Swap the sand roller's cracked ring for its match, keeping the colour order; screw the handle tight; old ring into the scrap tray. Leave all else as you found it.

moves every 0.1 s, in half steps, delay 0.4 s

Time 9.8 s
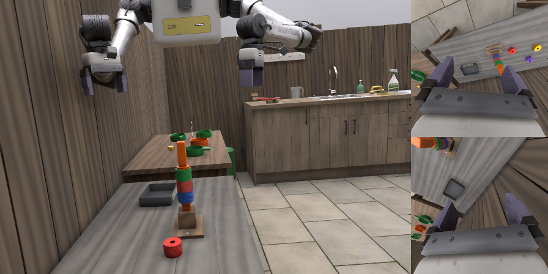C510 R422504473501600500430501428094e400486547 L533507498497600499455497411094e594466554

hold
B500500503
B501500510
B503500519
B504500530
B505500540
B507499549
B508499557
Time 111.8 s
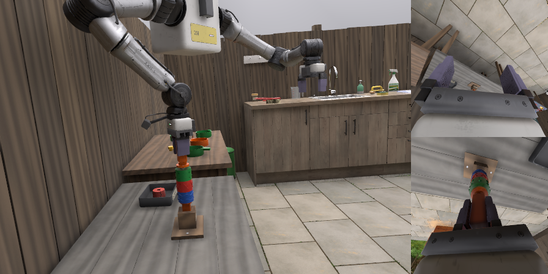C510 R473555479500600500459500591025e424447456 L609519580499600497551497414094e594478662

R500500500500612500500
R500500500500610500500e500500500
R500500500500610500500
R500500500500612500500
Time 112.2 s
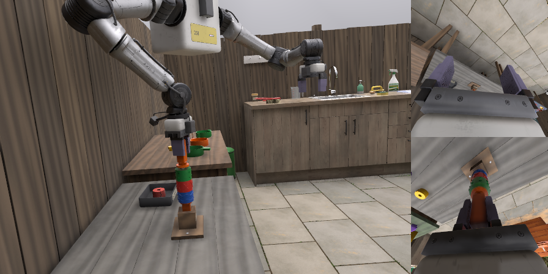C510 R473555479500600500545500589025e422448457 L609519580499600497551497414094e594478662

R499500499500604500520
R499500499500568500500
hold
hold
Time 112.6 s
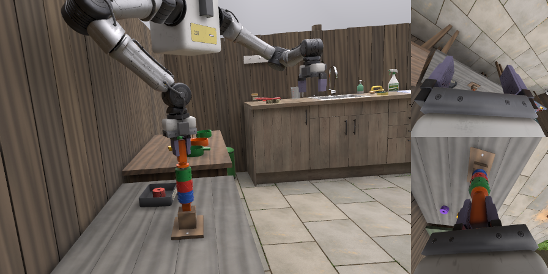C510 R473555479500600500595500532025e422448457 L609519580499600497551497414094e594478662

hold
R500500500500500500500
hold
hold
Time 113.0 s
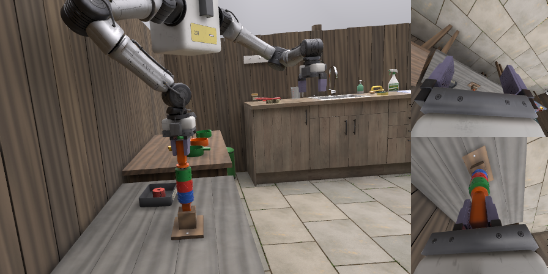C510 R473555479500600500599500483025e421449457 L609519580499600497551497414094e594478662

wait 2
R501500501500456500500
R501500501500412500500
R500500500500390500500
R500500500500390500500
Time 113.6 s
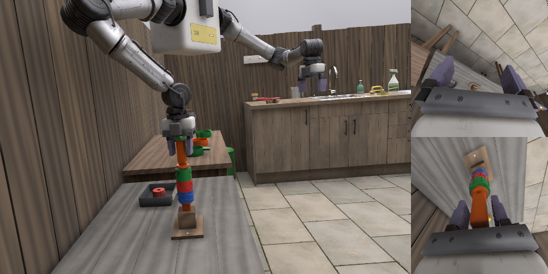C510 R472555479500600500598500482045e421449457 L609519580499600497551497414094e594478662

R500500500500390500500e511494494
R500500500500390500500
R501498499500388500500
R499500501500388500500
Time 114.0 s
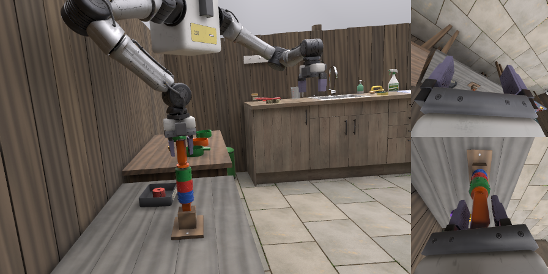C510 R473555479500600500595500531045e422449457 L609519580499600497551497414094e594478662

R500500500500388500500
R500500500500390500500
R500500500500390500500
R500500500500390500500
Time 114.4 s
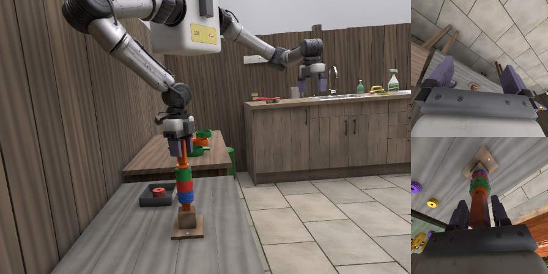C510 R473555479500600500546500589045e423448456 L609519580499600496551497414094e594478662

R500500500500390500500
R500500500500390500500e510494495
R500500500499388499500
R501500499499388499500
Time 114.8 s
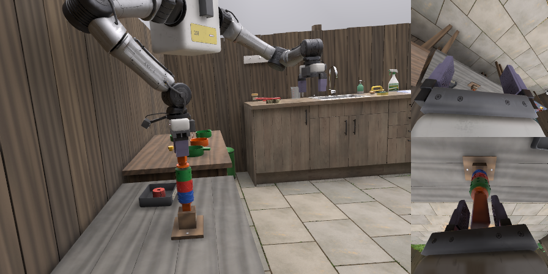C510 R473555479500600500470500595045e424447456 L609519580499600496551497414094e594478662

R499500501500388500500
R500500500500390500500
R500500500500390500500
R500500500500390500500
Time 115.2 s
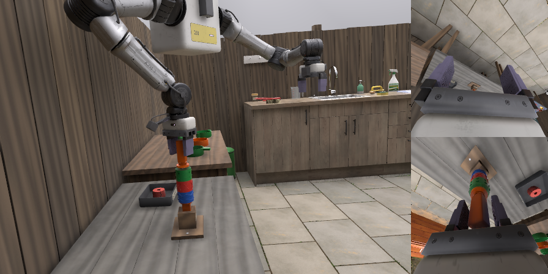C510 R473555479500600500411500546045e425446455 L609519580499600497551497414094e594478662

R500500500500388500500e513496495
R500500500500388500500
R501500499500388500500
R499500501500396500500
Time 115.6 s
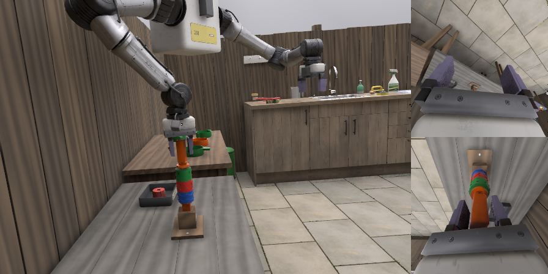C510 R473555479500600500405500470045e426446455 L609519580499600497551498414094e594478662

R500500500500434500500
R500500500500474500500
hold
R500500500500500500460
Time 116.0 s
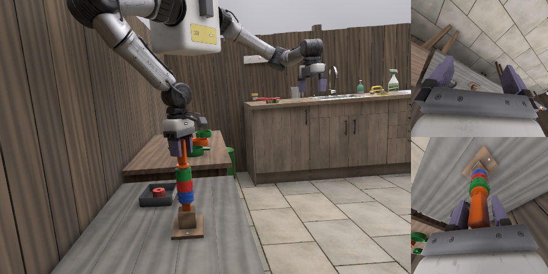C510 R473555479500600500454500411045e428445454 L609519580499600496551497414094e594478662

R500500500500500500460
R500500500500500500460
R500500500500500500460
R500500500500500500465
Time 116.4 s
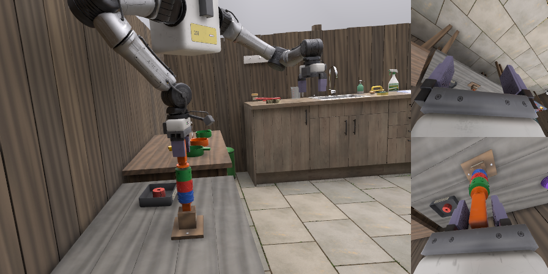C510 R473555479500600500483500402045e429445454 L609519580499600497551497414094e594478662

hold
R500500500500508500500
R500500500500544500500
R500500500500584500500
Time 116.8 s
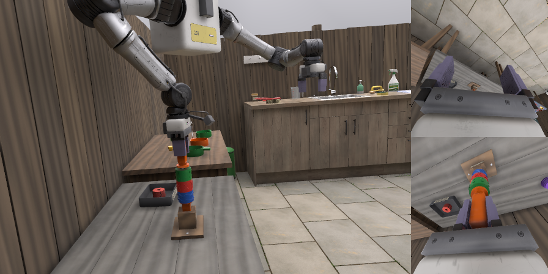C510 R473555479500600500483500401026e429445454 L609519580499600497551497414094e594478662

R500500500500606500500
R500500500500610500500
R500500500500612500500
R500500500500612500500
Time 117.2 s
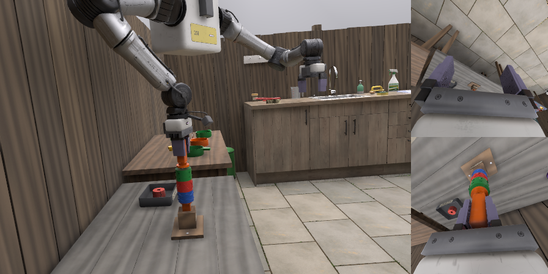C510 R473555479500600500464500407025e428445454 L609519580499600497551497414094e594478662

R499500499500610500500
R499500499500610500500
R500500500500612500500
R500500500500612500500
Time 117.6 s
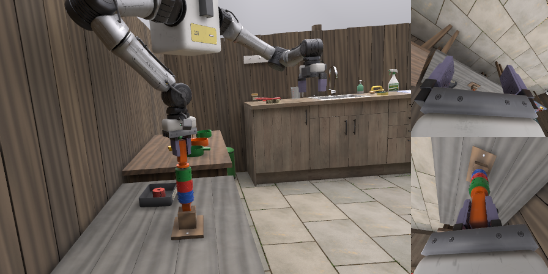C510 R473555479500600500409500459025e426446455 L609519580499600497551497414094e594478662

R500500500500610500500
R500500500500610500500
R500500500500612500500
R500500500500612500500
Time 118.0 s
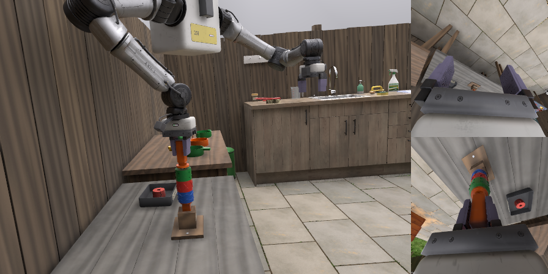C510 R473555479500600500407500536025e424447456 L609519580499600497551497414094e594478662

R500500500500612500500e500500500
R500500500500610500500
R500500500500610500500
R500500500500612500500
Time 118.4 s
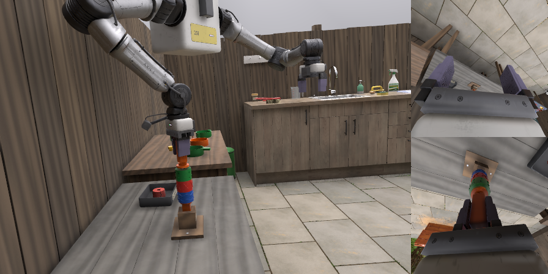C510 R473555479500600500459500591025e423448456 L609519580499600497551497414094e594478662

R499500499500612500500
R499500499500612500500
R500500500500610500500
R500500500500612500500
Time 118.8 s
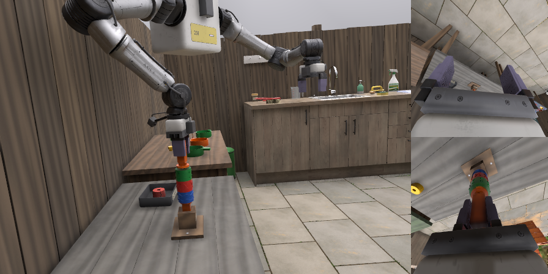C510 R473555479500600500535500594025e423448457 L609519580499600497551497414094e594478662

R500500500500612500500
R500500500500604500520e501498499
R500500500500568500500
hold
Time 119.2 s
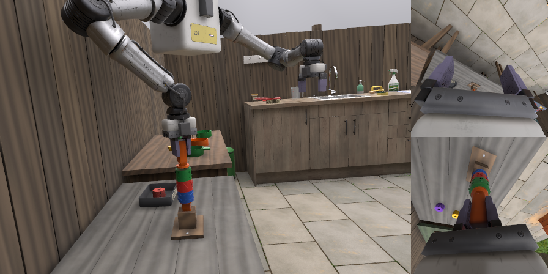C510 R473555479500600500587500550025e421449457 L609519580499600497551498414094e594478662

hold
hold
hold
hold
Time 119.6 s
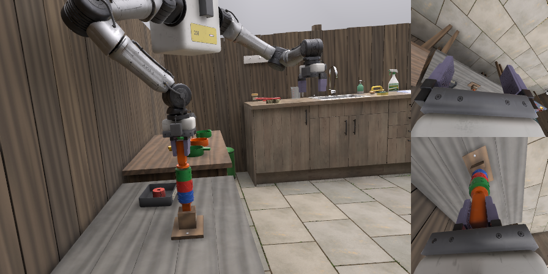C510 R473555479500600500599500485025e421449458 L609519580499600497551497414094e594478662

hold
hold
hold
hold
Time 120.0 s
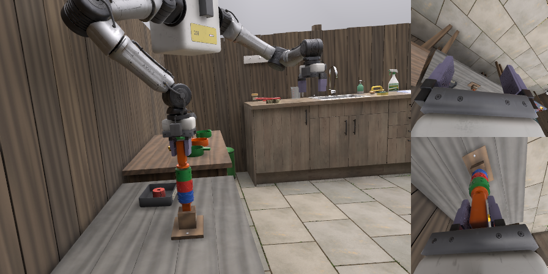C510 R473555479500600500598500483037e421449458 L609519580499600497551497414094e594478662

hold
R500500500500458500500
R500500500500414500500
R500500500500390500500
R500500500500388500500
R500500500500388500500
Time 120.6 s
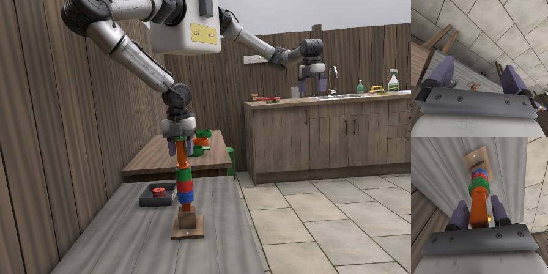C510 R473555479500600500599500485045e421449458 L609519580499600497551497414094e594478662

R500500500500390500500
R500500500500390500500
R500500500500388500500
R500500500500388500500
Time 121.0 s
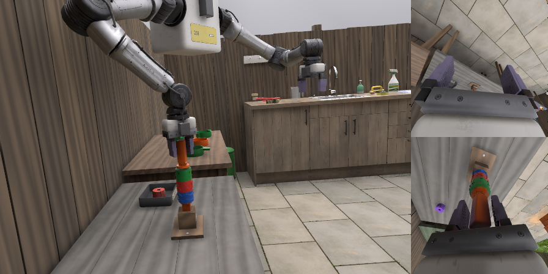C510 R473555479500600500582500557045e422449457 L609519580499600497551497414094e594478662

R500500500500390500500
R500500500500390500500e508492494
R500500500500388500500
R500500500500388500500
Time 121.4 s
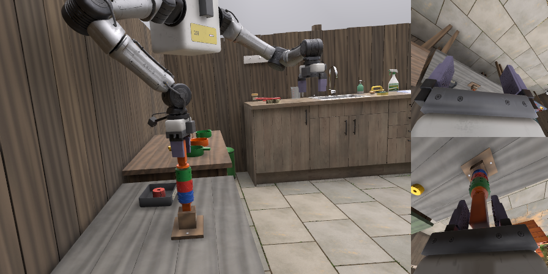C510 R473555479500600500518500598045e422449457 L609519580499600497551497414094e594478662

R500500500500388500500
R500500500500390500500
R500500500499390499500
R500500500500390500500
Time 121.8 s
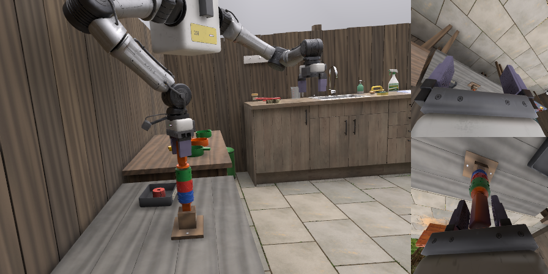C510 R473555479500600500443500582045e424448456 L609519580499600497551497414094e594478662

R500500500500388500500
R501500499500388500500e513496495
R499500501500388500500
R500498500500390500500
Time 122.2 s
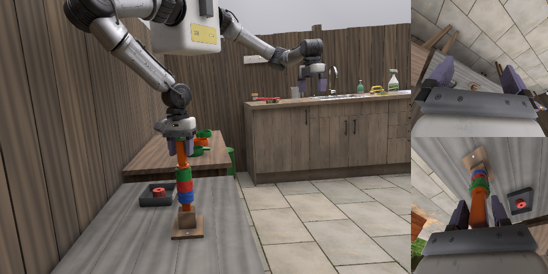C510 R473555479500600500404500528045e424447456 L609519580499600497551497414094e594478662

R500500500500390500500
R500500500500390500500
R500500500500396500500
R500500500501432499500
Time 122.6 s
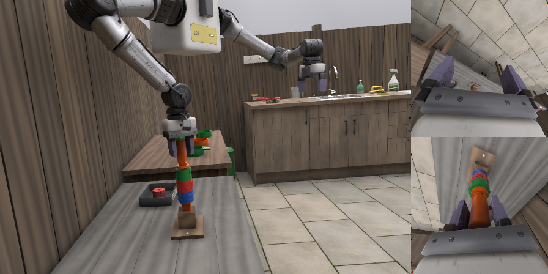C510 R473555479500600500418500443045e426446455 L609519580499600497551497414094e594478662

R500500500501472499500
hold
R500500500500500500460
R500500500500500500460
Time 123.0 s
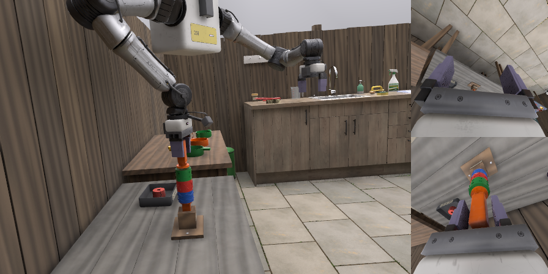C510 R473555479500600500478500403045e427446454 L609519580499600497551497414094e594478662

R500500500500500500460
hold
R500500500500502500460
R500500500500500500465
hold
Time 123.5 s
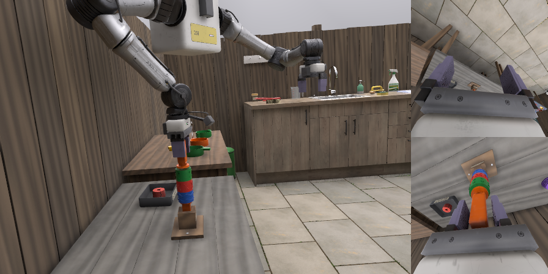C510 R473555479500600501483501401045e427446454 L609519580499600497551497414094e594478662

R500500500500500500500
R500500500500508500500
R500500500500544500500
R500500500500584500500e500500500
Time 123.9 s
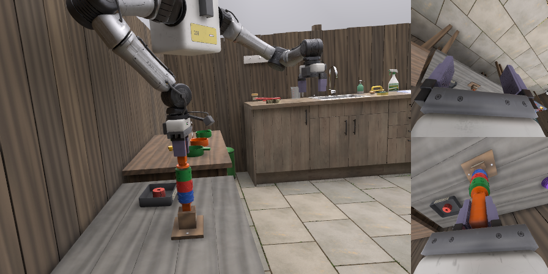C510 R473555479500600500483501401026e427446454 L609519580499600497551497414094e594478662

R500500500500606500500
R500500500500610500500
R500500500500612500500
R499500499500612500500
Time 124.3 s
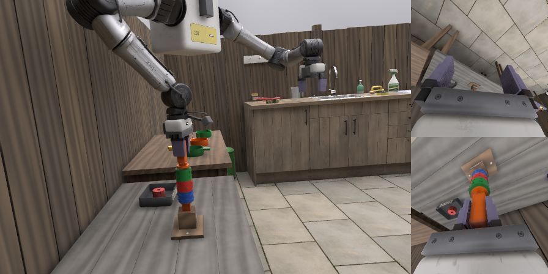C510 R473555479500600500472500404025e427446455 L609519580499600497551497414094e594478662

R499500499501612501500
R500500500501612501500
R500500500500610500500
R500500500500610500500
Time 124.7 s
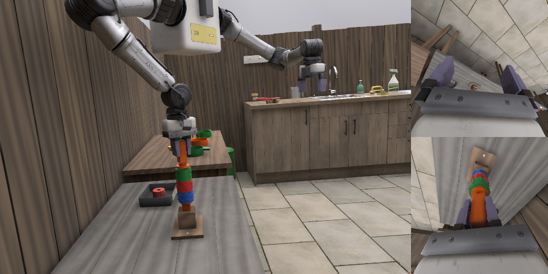C510 R473555479501600500409500459025e426446455 L609519580499600497551498414094e594478662

R500500500501610501500
R500500500501612501500
R500500500500612500500e500500500
R499500501500612500500
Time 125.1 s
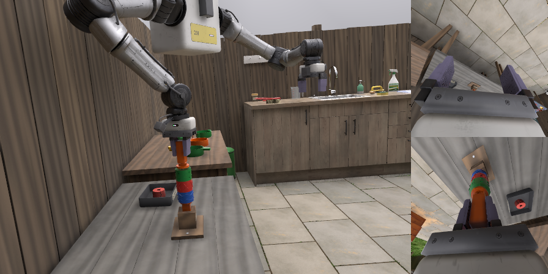C510 R473556479501600500406501535025e424447456 L609519580499600497551498414094e594478662

R500500500500610500500
R500500500500610500500
R500500500500612500500
R500500500500612500500
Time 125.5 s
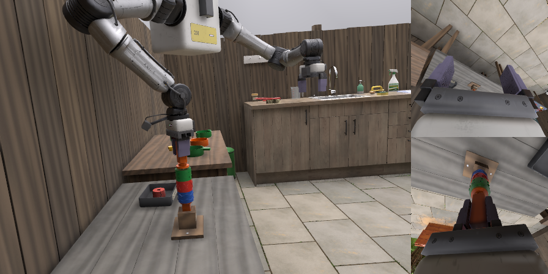C510 R473556479500600500450500587025e423448456 L609519580499600497551497414094e594478662

R500500500500612500500
R500500500500610500500
R500500500500610500500
R500500500500612500500
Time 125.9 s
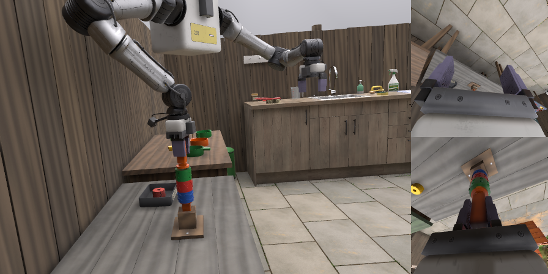C510 R473556479500600499536501593025e423449457 L609519580499600497551497414094e594478662

R500500500500612500500e499498499
R500500500500604500520
R500500500500568500500
hold
